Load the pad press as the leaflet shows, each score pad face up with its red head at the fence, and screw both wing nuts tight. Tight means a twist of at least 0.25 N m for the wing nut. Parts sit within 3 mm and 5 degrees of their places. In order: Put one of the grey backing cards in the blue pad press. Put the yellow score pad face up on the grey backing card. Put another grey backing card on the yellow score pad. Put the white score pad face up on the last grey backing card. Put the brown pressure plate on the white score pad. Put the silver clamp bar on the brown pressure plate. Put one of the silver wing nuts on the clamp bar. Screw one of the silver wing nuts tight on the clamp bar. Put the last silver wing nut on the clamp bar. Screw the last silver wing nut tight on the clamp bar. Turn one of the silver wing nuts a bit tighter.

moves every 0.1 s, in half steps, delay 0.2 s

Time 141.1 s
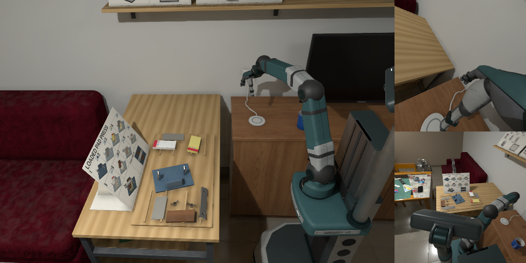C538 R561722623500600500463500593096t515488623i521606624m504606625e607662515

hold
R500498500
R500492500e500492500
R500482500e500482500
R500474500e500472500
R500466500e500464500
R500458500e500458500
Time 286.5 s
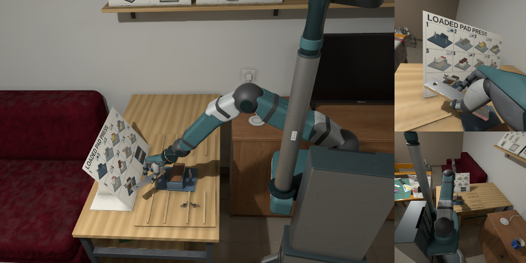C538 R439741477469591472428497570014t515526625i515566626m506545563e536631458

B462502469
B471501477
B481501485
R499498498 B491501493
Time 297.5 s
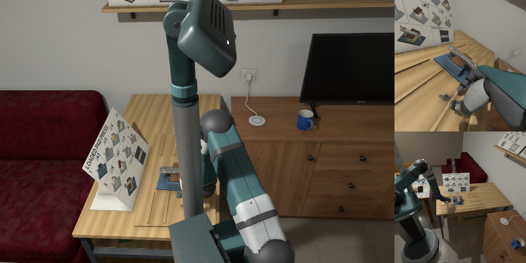C538 R481758461476597498491499600015t515525624i515568625m506544574e508623412

R489506499500498500500
R479512497498496501500
R476520497
R479526497498498501500
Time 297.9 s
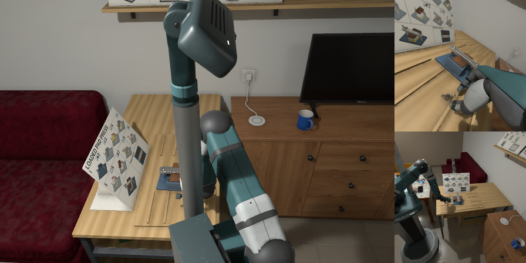C538 R479759461476597498490499600015t515525624i515568625m506544574e508624413

R487524498
R496522498
R500516500
R500512500
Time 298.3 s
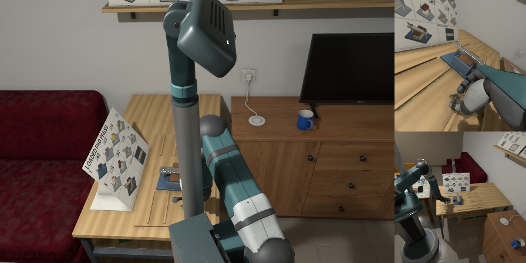C538 R476764461475597497489500599015t515525624i515568625m506544574e505628414

hold
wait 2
Rt500504500i500496500
hold
Ri500496500
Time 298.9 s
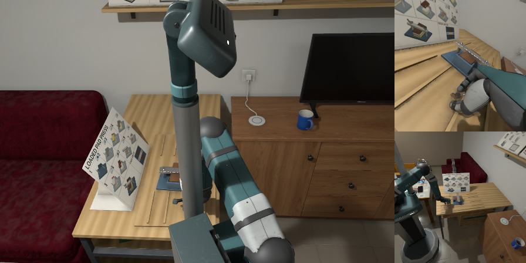C538 R475766461475597497489500599016t515525624i515568625m506544574e504630415

Rt500504500i500496500
Ri500496500
Rt500504500i500496500
R500502500t500504500i501495500
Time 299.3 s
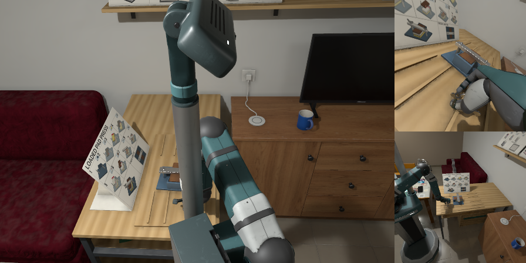C538 R475766461475597497489500599009t515529624i515563625m506544574e504630415

Rt500504500
Rt500504500i501495500
Rt500503499i500497499
Rt501508497i501492497m500500498
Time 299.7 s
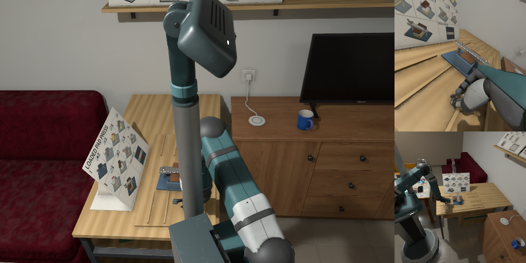C538 R476766461475597497489500599005t515531625i516559626m506544574e504630415

Rt501514495i502487495m500500497
R500500500t501516495i502486495
R500494500m500500497
R500482500m500500497
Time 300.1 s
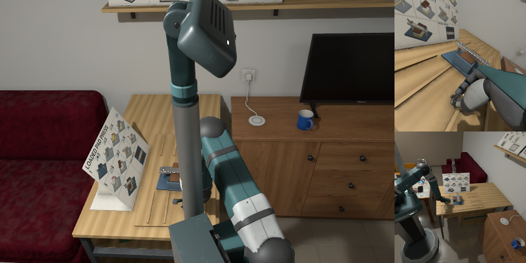C538 R475766461475597497489501599003t516532624i516557625m506544573e504630415

R500468500m500500497
R500464500m500500497
R502466499
R502476499m500500497
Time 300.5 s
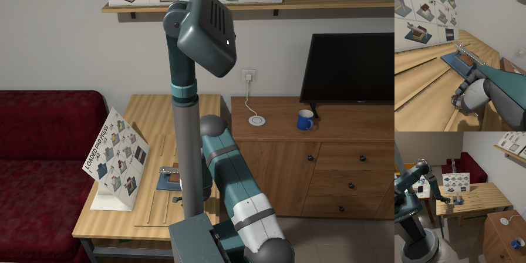C538 R475762461475597497489500599002t515533624i516557625m506544569e505626413

hold
Rt502514496m500500497
hold
Rm500500497
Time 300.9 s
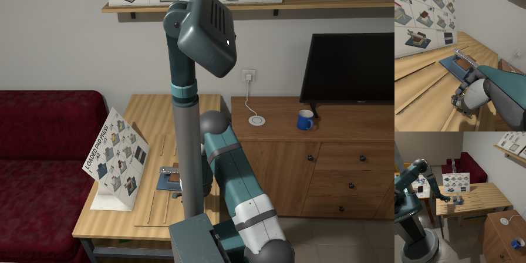C538 R476758461475597497489500599002t515533624i516557625m506544566e506623411

R500492503
R501478510
R503458519501504502500
R505438530500506503500
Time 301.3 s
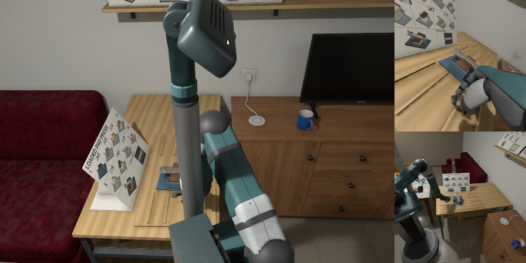C538 R476756462475597497489500599002t515534624i516557625m507544563e507621410

R507432547500508503500
R510442566500512503500
R513462582500516506500
R516484595501518507500
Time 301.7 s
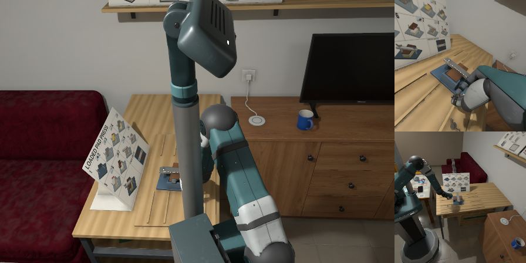C538 R477744469473596499494500600002t515534624i516557625m507544563e510615407

R516506597501518507500
R515522590501516507500
R515528572501512504500
R512524548
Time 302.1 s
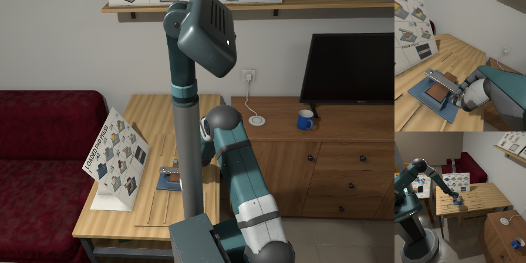C538 R479742489468595502507501600002t515534624i516557625m507544563e513619411

R507518526501504502500
hold
hold
hold
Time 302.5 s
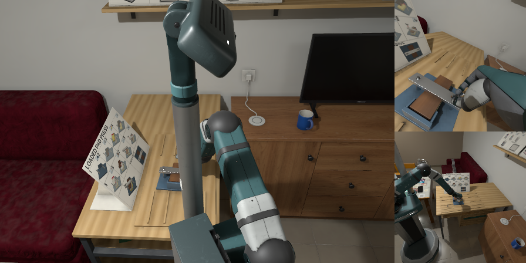C538 R480747499467594503512501599002t515534624i516557625m507544563e514628417

hold
R501500502
R501502502
hold
R500504500
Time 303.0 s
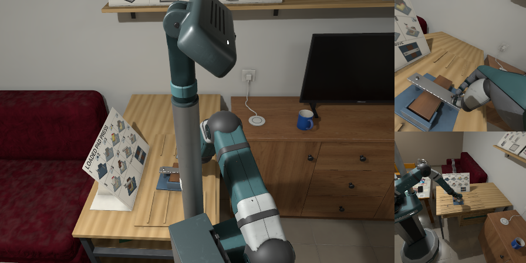C538 R481747499467594503512500599002t515534624i516557625m507544563e514628417

R500506500
R500506500
R502506499
R502508499
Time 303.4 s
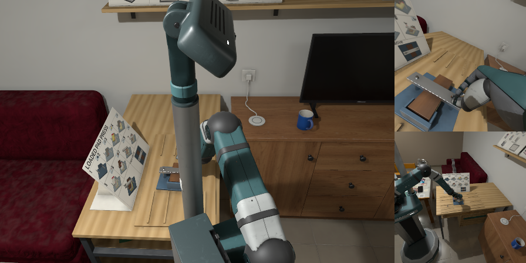C538 R481748499467594504512500599002t515534624i516557625m507544563e514629418

hold
hold
Rt503514495m500501500
hold
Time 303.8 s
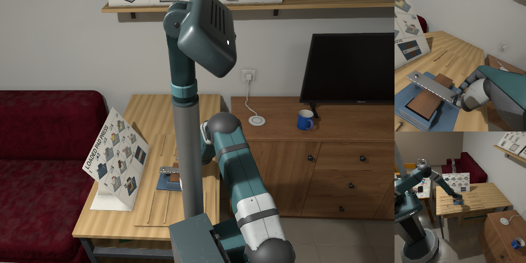C538 R481749499467594504512500599002t515534624i516557625m507544563e514629418

Rt503510497i502489496
Rt500503499i500496499
Rt499499500i500501500m500499500
Rt499497500i500503500
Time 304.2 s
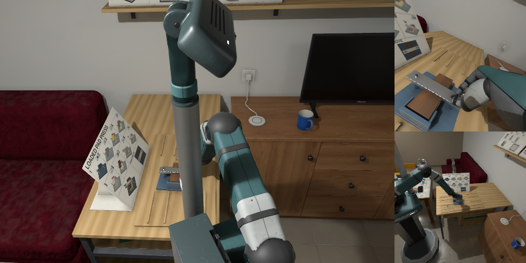C538 R481749499467594504512500599003t516534624i516558625m507545563e514629418

Rt500495500i500505500
Rt500489500i499512499m500498503
Rt500492501i499510500m500499507
Rt500495500m500500505
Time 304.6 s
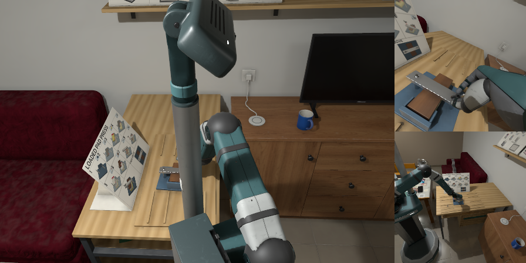C538 R481749499467594504512500599008t515530624i516562625m507544563e514629418

Rt500499500m500500506
Rm500500505
R500500500502498499500t500497500i500503500m500500505
R502498496502492493500
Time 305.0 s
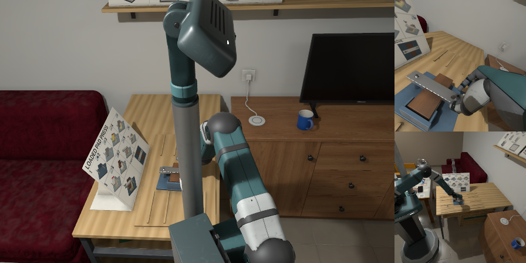C538 R481749499467594504512500599018t515523624i515571625m507543570e514629418

R501498492502484487500t500494500i500505500
R499498490505480485500i500504500
R502500490507480483500t500495500i500505500
R504500489505480485500t500495500i500505500
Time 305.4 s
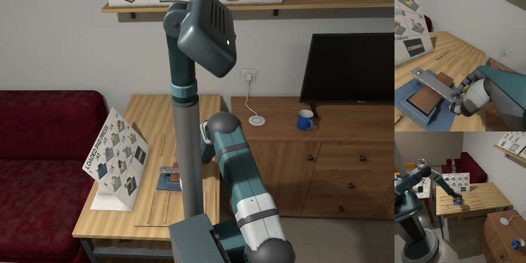C538 R481749498473596503504498600025t515519624i515575625m507543574e514629418

R502500487507482486500t500495500i500505500
R502498487508480485500t500493500i500506500
R504498489507482486500
R503500492503490492500
